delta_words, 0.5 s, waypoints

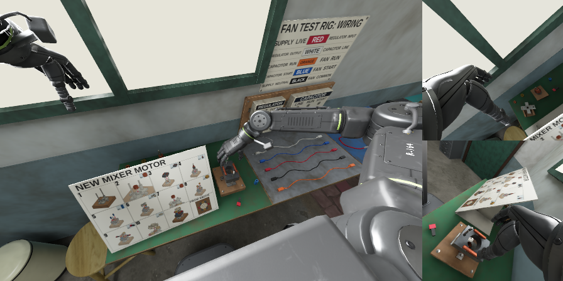R 81 481 316, 1 100 -1, -95 0 -30, 66, tips 13 0 105, 18 79 105, 3 79 105, -11 77 102, -23 79 90. L -305 171 292, 0 100 0, 31 0 -95, 81, tips 13 10 103, 18 -89 104, 3 -90 105, -11 -90 102, -24 -88 86. Base. Camera 1458, 0 75 66, 100 0 0

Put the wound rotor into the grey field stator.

R right 0 open 14t500490499i502510499m502511500r502456457l505454461 L right 0 B500500500
